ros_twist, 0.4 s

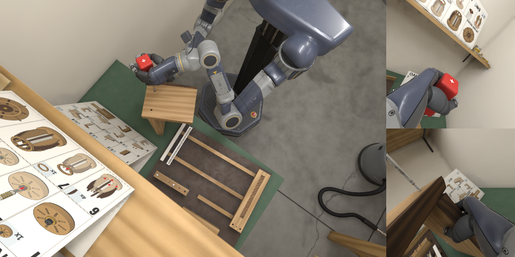R 547 -21 1067, 62 71 -32, 76 -65 3, 22, tips 15 25 125, 21 62 126, 4 62 125, -13 62 122, -28 60 109. L 557 -55 1371, 47 -85 -24, -87 -48 -2, 12, tips 17 -27 123, 22 -60 124, 5 -48 123, -12 -53 121, -27 -70 108. Base. Camera 632 376 2103, -14 -20 -97, -82 57 0

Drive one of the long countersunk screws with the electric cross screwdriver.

right_twist: {linear: {x: 0.000, y: 0.000, z: 0.000}, angular: {x: 0.00, y: 0.00, z: 0.00}}
right_gripper: {position: 0.007}
right_thumb: {thumb_x: 0.000, thumb_y: 0.000, thumb_z: 0.000}
right_index: {index_x: 0.000, index_y: 0.000, index_z: 0.000}
right_middle: {middle_x: 0.000, middle_y: 0.000, middle_z: 0.000}
right_ring: {ring_x: 0.000, ring_y: 0.000, ring_z: 0.000}
right_little: {little_x: 0.000, little_y: 0.000, little_z: 0.000}
left_twist: {linear: {x: 0.001, y: 0.000, z: -0.011}, angular: {x: 0.00, y: 0.00, z: 0.00}}
left_gripper: {position: 0.000}
left_thumb: {thumb_x: 0.002, thumb_y: -0.009, thumb_z: -0.008}
left_index: {index_x: -0.003, index_y: 0.007, index_z: -0.004}
left_middle: {middle_x: 0.000, middle_y: 0.003, middle_z: -0.002}
left_ring: {ring_x: -0.001, ring_y: -0.003, ring_z: 0.001}
left_little: {little_x: -0.004, little_y: -0.003, little_z: 0.003}
cmd_vel: {linear: {x: 0.000, y: 0.000}, angular: {z: 0.000}}
